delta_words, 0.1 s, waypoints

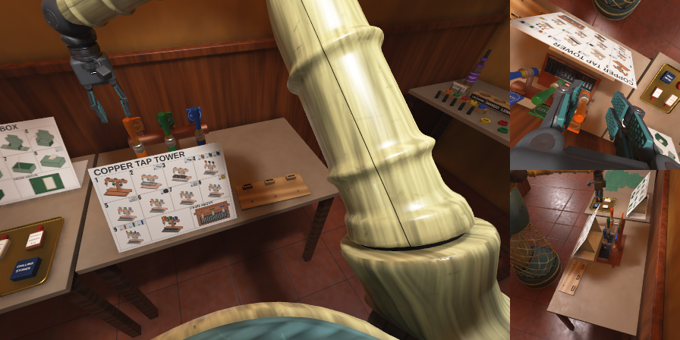R -403 335 593, 0 100 0, -87 0 -50, 50. Base. Camera 1475, 0 69 72, 100 0 0

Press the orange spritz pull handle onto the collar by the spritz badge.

done
